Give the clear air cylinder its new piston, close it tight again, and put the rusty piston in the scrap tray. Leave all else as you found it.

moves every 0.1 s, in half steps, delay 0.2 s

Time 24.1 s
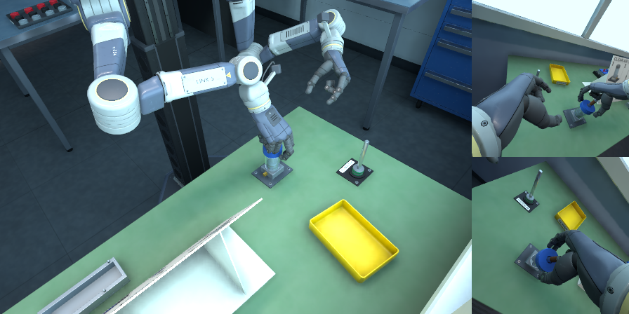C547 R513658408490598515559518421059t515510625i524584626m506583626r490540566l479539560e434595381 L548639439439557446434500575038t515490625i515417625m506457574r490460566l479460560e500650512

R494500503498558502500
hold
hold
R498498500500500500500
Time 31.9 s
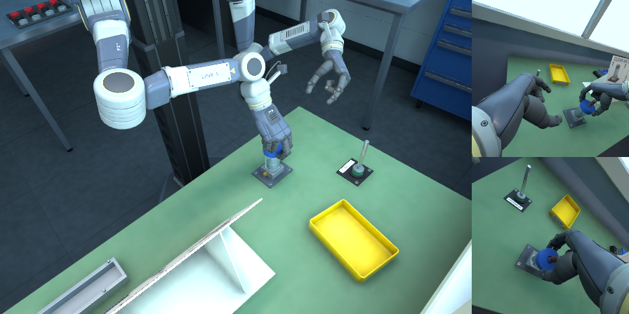C547 R512657408486598510579517441047t516516624i524578625m506578625r490540563l479539556e430588378 L548639440439557446434500575038t515490625i515417625m506457574r490460566l479460560e500650512

R500498504502414500500r500500497l500501498e481482494
R498498504502416500500
R498498504500416500500r500501498l500500498
R498498504500414500500
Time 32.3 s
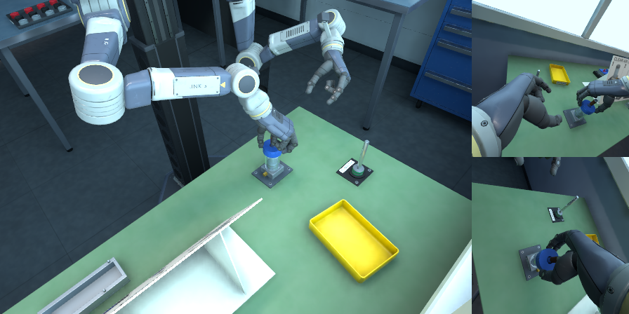C547 R512657409483598499598517506047t516515625i524576625m506577625r490540559l479541554e426583377 L548639439439558446434500575038t515490625i515417625m506457574r490460566l479460560e500649512

R498498504500412500500
R498498504500410500500t501535490r499501498l500501499e531524511
R496498504498400502500
R496498504498388502500e562512522
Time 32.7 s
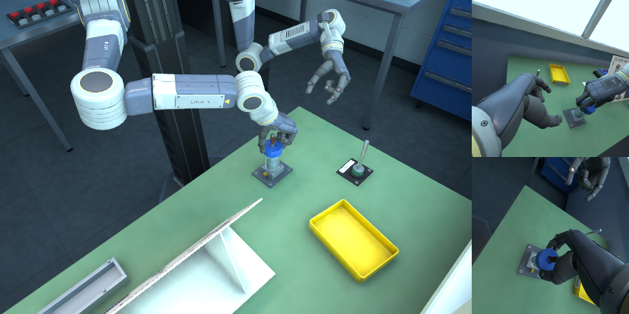C547 R512657409487599489575517564047t517515625i524576625m506577625r490541558l479540552e428589378 L548639439439558446434500575038t515490625i515417625m506457574r490460566l479460560e500649512

R496498504500384500500t500534490r500502499
R494498503500382500500e577492530
R494498503498382502500
R496498502496382502500e578474538
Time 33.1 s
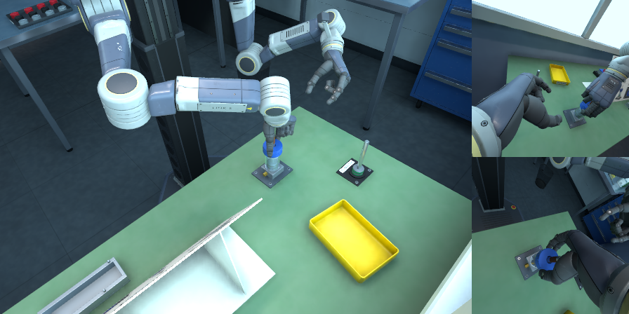C547 R512657409501599483503517599047t517515625i524577625m506577625r490543556l478542551e442590383 L548639439439558446434500575038t515490625i515417625m506457574r490460566l479460560e500649512

R496498500498382500500e570472537
R496498500498384500500
R498498502496422500500
R498498502496468502500
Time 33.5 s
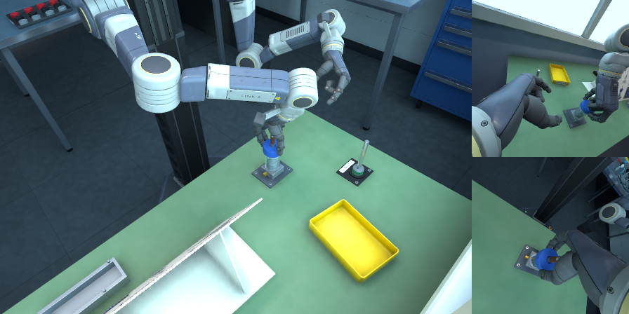C547 R512657408514599490425517564047t517515624i524577625m506577625r490543556l478542551e456585390 L548639439439558446434500575038t515490625i515417625m506457574r490460566l479460560e500649512

Rt498534491e511492507
R498498504
R498498504498500498500
hold
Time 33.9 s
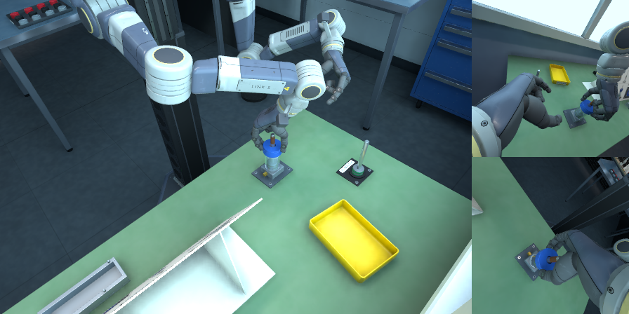C547 R512657408515599493412517544047t517515624i524577625m507577625r490543556l478542551e458584392 L548639439439558446434500575038t515490625i515417625m506457574r490460566l479460560e500649512

R498498502500500500500
hold
hold
hold
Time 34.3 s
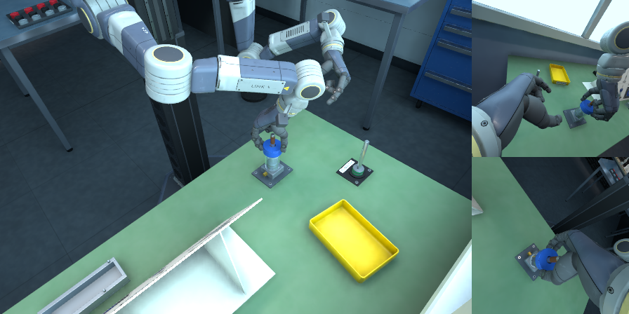C547 R512657408515599493412516545047t516515624i524577625m507577625r490543556l478542551e458584391 L548639439439558446434500575038t515490625i515417625m506457574r490460566l479460560e500649512

Rt499532492m500484496
R498498504498502498500t499516497i499493499m500492498
R498498504496504498500t500499500i500501500m499500500
R498498504498510500500t500499500i500502500m500501500
R500498504498522500500t500498500i500503500m500503500
R500498504498560500500t500497500i500503500m500504500e483506488
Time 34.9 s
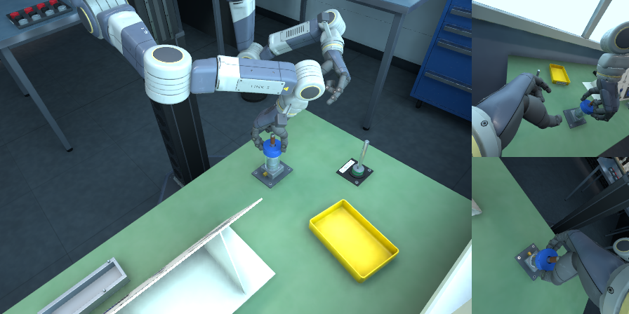C547 R512657408515599492413517547050t516513624i525578625m506579625r490543556l478542551e457585391 L548639439439558446434500575038t515490625i515417625m506457574r490460566l479460560e500649512

R500498504498596500500t499494500i499506500m500506500r500498502l500499502
R498500502498612500500t499497500i499504500m500502500r500499504l501497503e444518467
R498500500500616498500t499499500i499502500r500497504l501498505
R500498500500616498500t499502500i500499500r500499505l500500504e428510465
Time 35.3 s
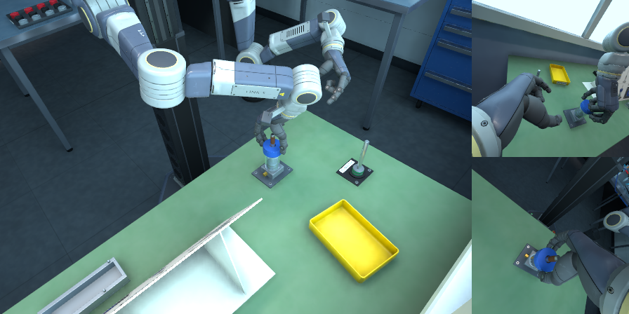C547 R512657409509598485449518584060t516509625i524583625m507584625r490542557l478541552e450587386 L548639440439557446434500575038t515490625i515417625m506457574r490460566l479460560e500649512

R502498500500616500500r500500504l500500503
R502498500500614500500r500500504e435494474
R502500500500610498500r500500502l500500502
R500500498500600498500r500500502e454472482
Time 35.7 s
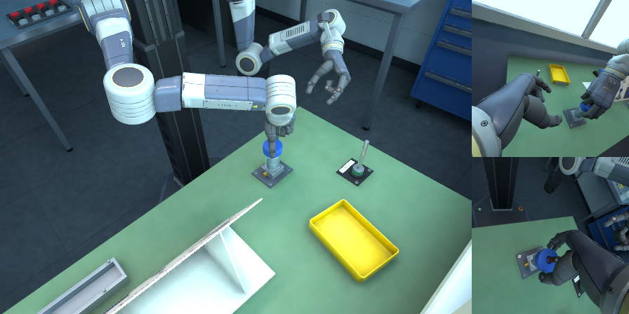C547 R512657409493598483533518593058t515510625i524583625m507583625r490541563l478539557e434588380 L548639439439557446434500575038t515490625i515417625m506457574r490460566l479460560e500649512

R500498498500588498500r500500502
R500498498500584498500l501500501
R498500500500580500500
R498500502500578500500e496510500
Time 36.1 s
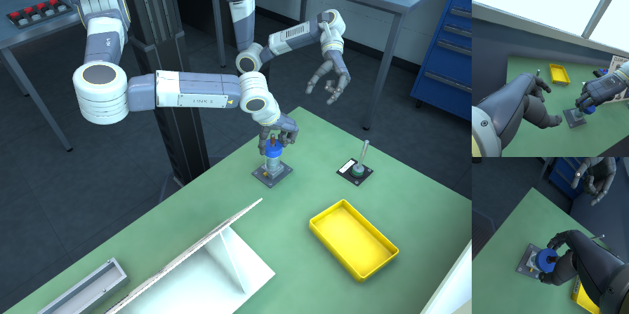C547 R513657408485598492587518546058t515510625i524583625m507583625r490541566l478539559e427581377 L548639439439557446434500575038t515490625i515417625m506457574r490460566l479460560e500650512

R498500500500580500500e490552503
R498500496500586500500
R498498496500592500500
R498498498500600500500
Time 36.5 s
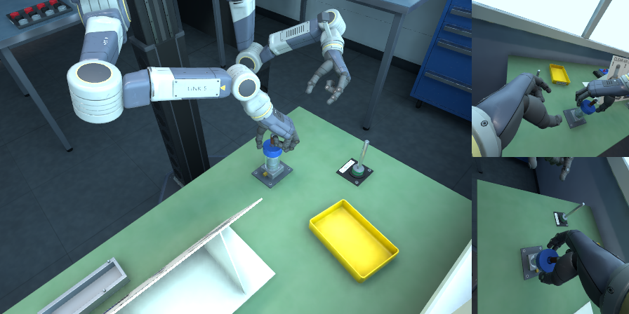C547 R512657409482598502598518488058t515510625i524583625m507583625r490540566l479539559e426586377 L548639439439557446434500575038t515490625i515417625m506457574r490460566l479460560e500649512

R498500498498608500500e554522519
R496500500498614500500
R496500500500618502500e570530533
R494500501500588502500
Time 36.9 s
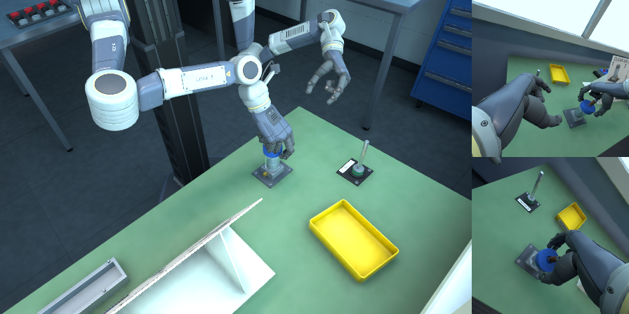C547 R512657408490599514561517423058t515510625i524583625m507583625r490540566l479539559e436592381 L548639439439558446434500575038t515490625i515417625m506457574r490460566l479460560e500649512

R494500503498538502500
R496500502
hold
hold
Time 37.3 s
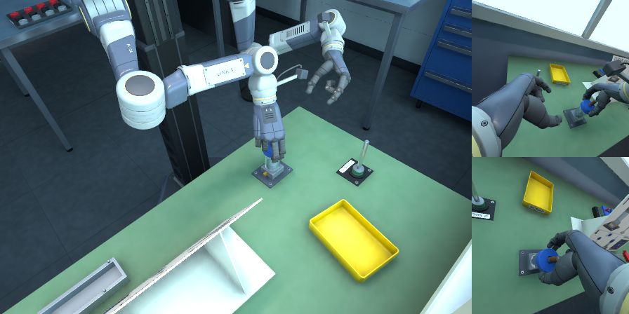C547 R512657408498599517516517403058t515510625i524583625m507583625r490540566l479539559e443595385 L548639440439557446434500575038t515490625i515417625m506457574r490460566l479460560e500649512

R498498500
hold
hold
R498498500
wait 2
Ri500499500m500499500
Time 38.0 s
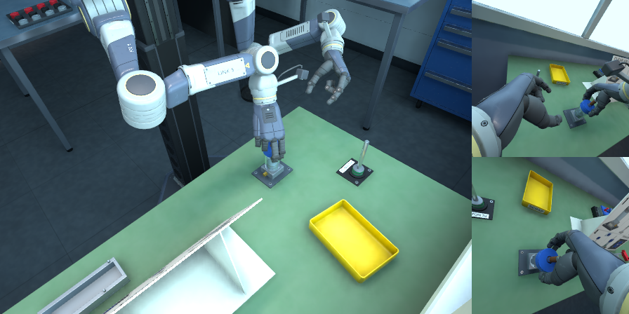C547 R512657408497599517517517403058t515510625i524583625m507583625r490540566l479539559e443594385 L548639439439557446434500575038t515490625i515417625m506457574r490460566l479460560e500649512

R498500500t500509500i500491500m500491500
R498500500500496500500t500512500i500488500m500488500
R498500500500490500500t500511500i500493500m500495500
R498498502500478500500t500506499i499498499m500498499
R500498502500440500500t501519496i499493498m499492497r500500497l500500498e468482481
R502500504502402500500t502531492i498486497m499485495
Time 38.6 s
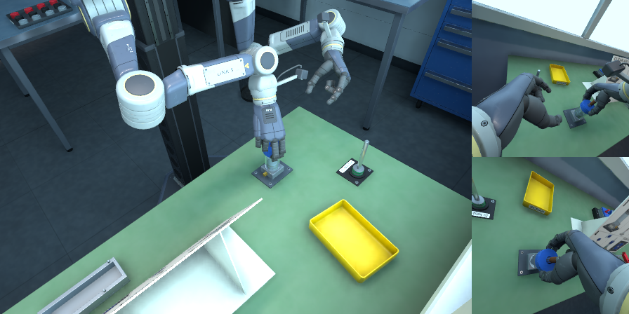C547 R512657408496599517522517404049t515513625i524577626m507578626r490540566l479539559e441594384 L548639439439557446434500575038t515490625i515417625m506457574r490460566l479460560e500649512

R500498504502390500500t502533491i499484497m500484495r500500497l501500497e441472474
R500498504500390500500t502534491i499483497m500483495r500500497
R500498504500398498500r500500497l501500498e460462484
R500498504502408498500i498483497r500500497l500500498
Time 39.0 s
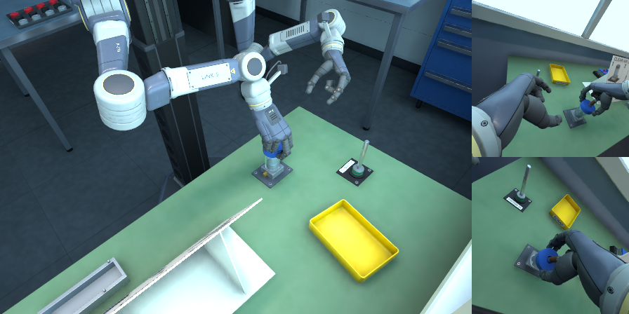C547 R512657408485598510579518441047t516515624i524577625m506577625r490540563l479539557e430588378 L548639439439557446434500575038t515490625i515417625m506457574r490460566l479460560e500649512

R500498504502412500500r500500497l500500498
R498498504502414500500
R498498504500416500500r500501497l500501498
R498498504500416500500e513516505
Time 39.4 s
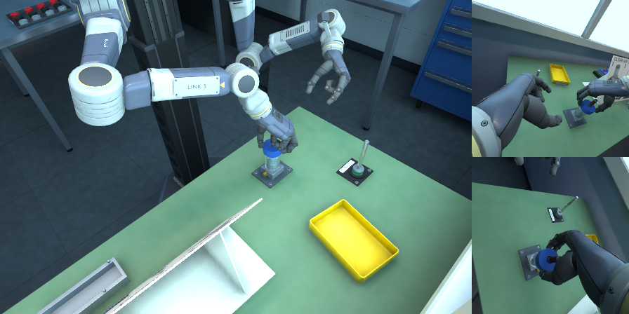C547 R512657408483598499598517507047t516515624i524577625m506577625r490540559l479539554e425585377 L548639439439558446434500575038t515490625i515417625m506457574r490460566l479460560e500649512

R498498504500414500500
R496498504500410500500t501534491r499501499l500501499
R496496504500400502500e546518516
R496496502498390502500
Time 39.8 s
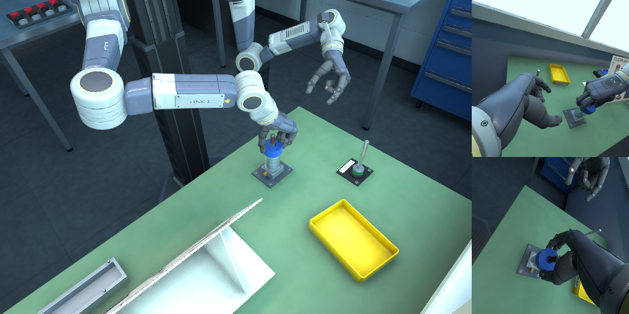C547 R512657409487599489575517564047t516515624i524577625m506577625r490541557l479540552e428590378 L548639439439558446434500575038t515490625i515417625m506457574r490460566l479460560e500649512

R496496502498384500500r500501499l500501499e577500527
R494494503500382500500
R494494501498382502500e578482534
R494496501498382502500e576470537
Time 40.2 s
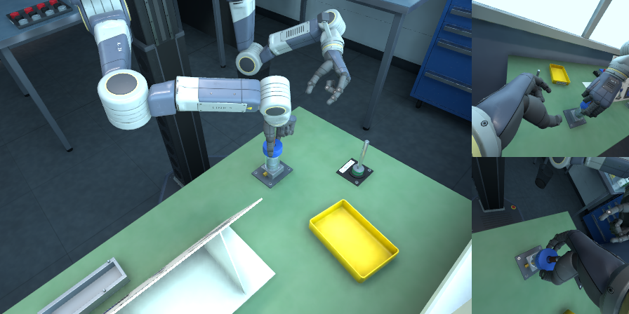C547 R512657409500598483502517598047t515515624i525577625m506577625r490542556l478542551e442590383 L548639439439558446434500575038t515490625i515417625m506457574r490460566l479460560e500649512

R496494500498382500500
R496494498498386500500e554476533
R496496498498422502500
hold
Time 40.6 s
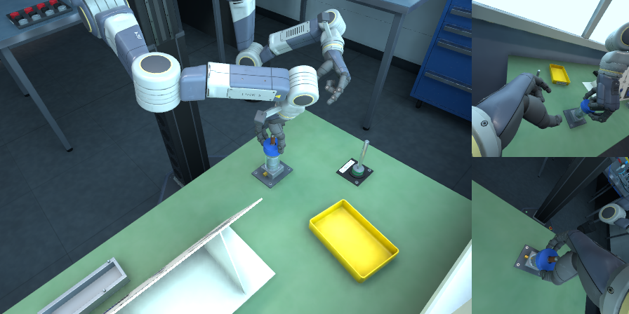C547 R512656409514598489425518564046t514515624i525576625m506577625r490542556l478542551e456585390 L548639439439558446434500575038t515490625i515417625m506457574r490460566l479460560e500649512

hold
hold
hold
R496470502500498500500
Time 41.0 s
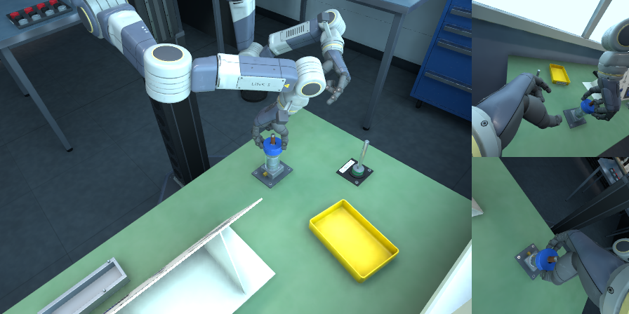C547 R512656408515598492412517545046t514515624i525576625m506577625r490542556l478542551e457584391 L548639439439557446434500575038t515490625i515417625m506457574r490460566l479460560e500649512

R496436502
R496408500500502500500e495450492
R496396498498508502500e498444496 Le500498500
R491414491495532509500e496462496 Le502502500
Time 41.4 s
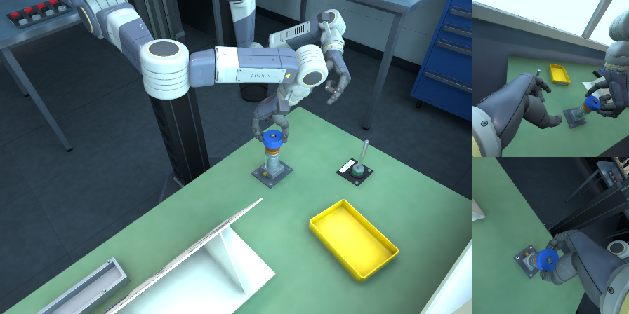C547 R512644409515598492412517544046t514515624i525576625m506577625r490542556l478542551e456578390 L548639440439557446434500575038t515490625i515417625m506457574r490460566l479460560e500649512

R482446482491558515500e489468495
R479470472490574519500e487474493
R479484468490582521500e483490490
R477492466492584523500e479504486
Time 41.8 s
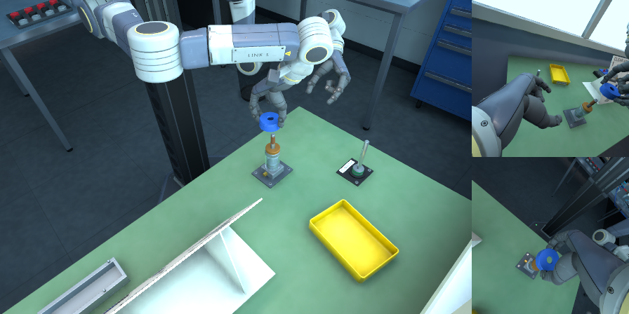C547 R509630404501599483434513574046t514515624i525576625m506577625r490543556l478542551e454570389 L548639440439557446434500575038t515490625i515417625m506457574r490460566l479460560e500649512

R474496464494586523500e476506482
R476496464498586524500e470508483
R476496464502584524500e466514479 Le502500498
R474498462506584523500e457516476
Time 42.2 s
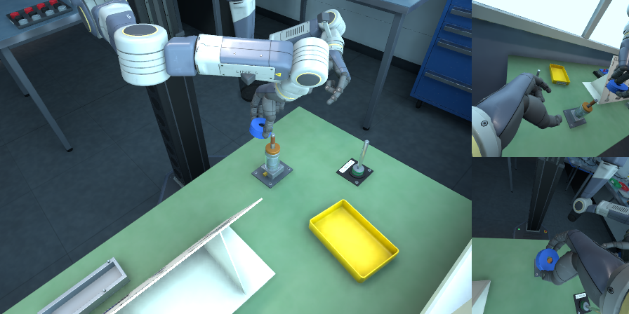C547 R503629397473595488490509599046t514515624i525576625m506577625r490543556l478542551e448570385 L548639440439557446434500575038t515490625i515417625m506457574r490460566l479460560e500650512

R472500461510584521500e445516473
R472504459512584519500e431528471
R470504461516586517500t504533491i497483496m500483495r500501500e419532472
R468506461519586514500e409530475
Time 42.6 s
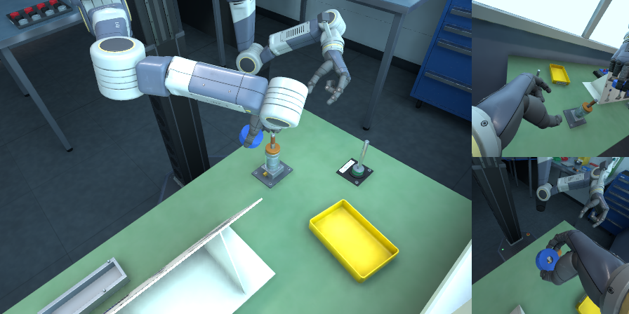C547 R497629389458589519551506586046t514515624i525576625m506577625r490543556l478542551e436574379 L548639439439557446434500575038t515490625i515417625m506457574r490460566l479460560e500649512

R468508459521584512500e398526484 L494500499e498502500
R466510461523584508500e391530491 L477506486500494500500
R464510463524584504500 L455512470502488498500
R460514464524584500500 L434522458504484498500
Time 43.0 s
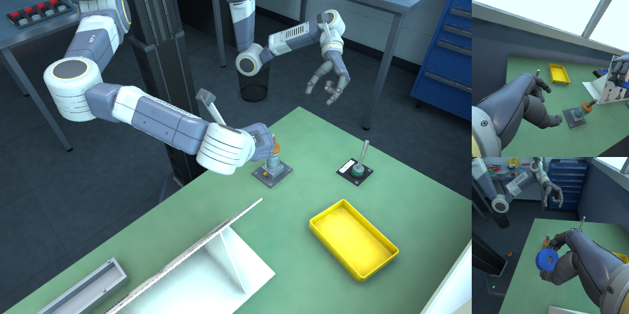C547 R491630381476579556593502537047t515515624i524576625m506577625r490543556l478542551e412581375 L546640438440558445432500574038t515490625i515417625m506457574r490460566l479460560e498649513

R460514466524584498500 L421524450502480498500
R463516468523584494500e372540547 L416526446502478496500
R465516469521582492500e383532556 L420526448502480496500
R470512477517570492500e409530555 L431520455502482498500
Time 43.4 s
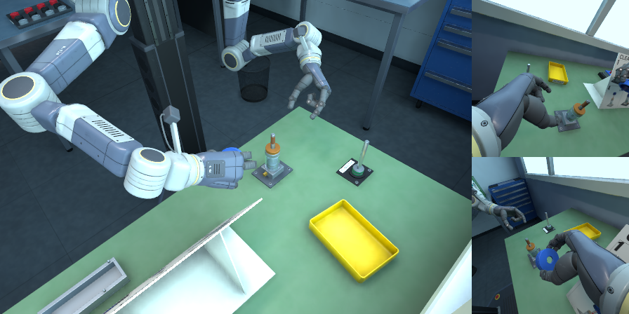C547 R484633373520567572597499474047t515515624i524576625m506577625r490543556l478542551e383590382 L530646427449560439423500563038t515490625i515417625m506457574r490460566l479460560e485650524

R479510486513552493500e438520544 L446514465502486498500
R491506493508528495500e470508523 L472510483500492500500
R498502498502508500500e494502505 L494504497
L500500502
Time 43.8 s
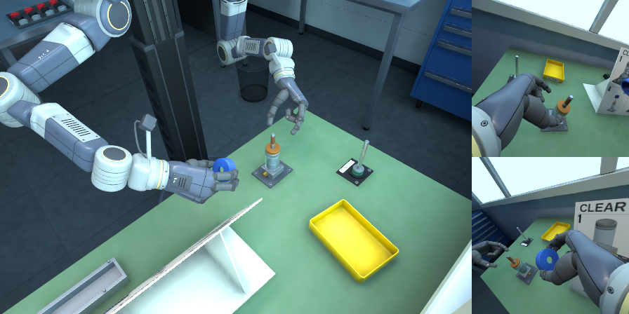C547 R480635369551557564579499438047t515515624i524576625m506577625r490543556l478542551e368594392 L518649418456562435417500555038t515490625i515417625m506457574r490460566l479460560e483649530

hold
hold
hold
hold
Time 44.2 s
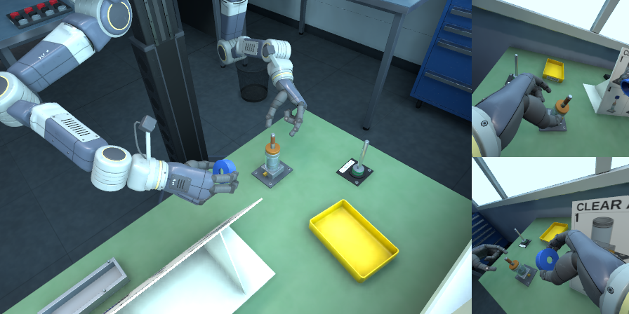C547 R480636369551557564579500438047t515515624i524576625m506577625r490543556l478542551e368594392 L518649418456562434417500555038t515490625i515417625m506457574r490460566l479460560e483649530

R500498504t502534491m501483496
R503498506 L502498504
hold
L500498504
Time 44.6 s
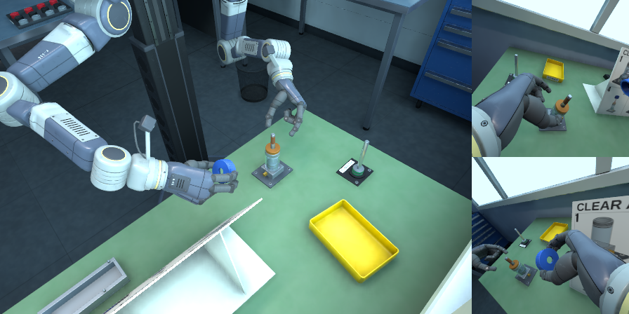C547 R480636369551557564579500438047t514515624i524576625m507577626r490543556l478542551e368594392 L518649418456562434417500555038t515490625i515417625m506457574r490460566l479460560e483649530

hold
hold
L491512489t500495500i500505500
L482526476
L479532470i500505500
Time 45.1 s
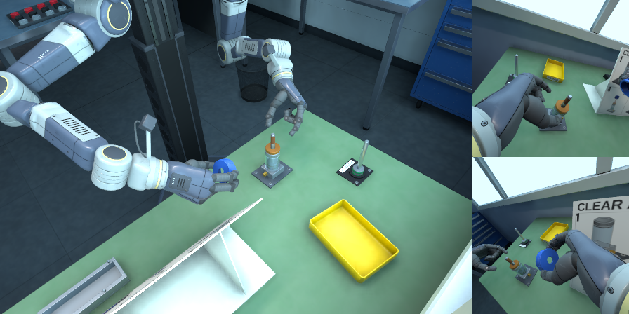C547 R481636369551558564579500438047t513516624i524576625m507578626r490543556l478542551e368594392 L518649418456562434417500555038t515490625i515417625m506457574r490460566l479460560e483649530

Rt505533491m499482494 L481532470
L484524478500500498500t500494499i500507499m500500499r500500498l500500499
L489514487t500499500i500502500m500500501r500499500l500501500
L495506494t500494499i500506499m500500499r500500499l500500499
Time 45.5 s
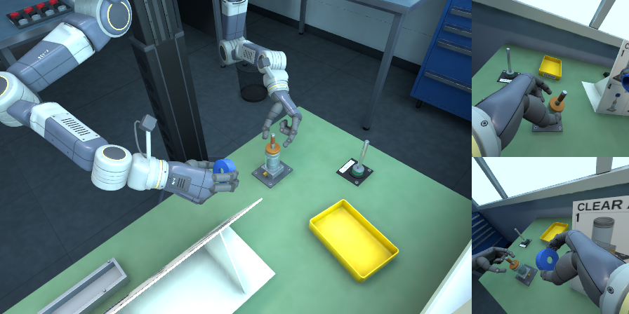C547 R481636369551558564579500438047t514515624i524576625m507577626r490543556l478542551e368594392 L514657411456562435417500555030t515485624i515423625m506457574r490460566l479460560e485649529

Lt500502500i500497500m500500501r500500501l500500501
hold
hold
Lt500496500i500503500
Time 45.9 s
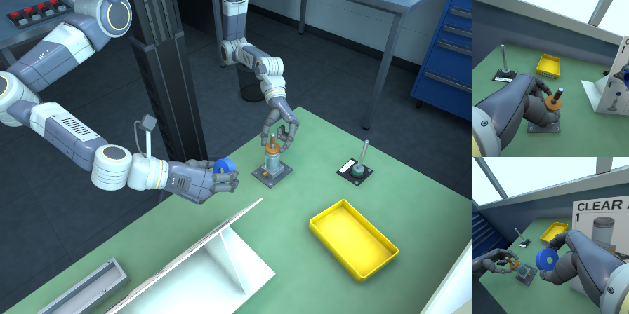C547 R481636369551558564579500438047t515515624i524576625m506577625r490543556l478542551e368594392 L513658410457562435417500555026t515482624i516425625m506457574r490460566l479461560e486650529

Li500509500
Lt500495500
Lt500496500i500498500
Lt500498500i500501500l500500499
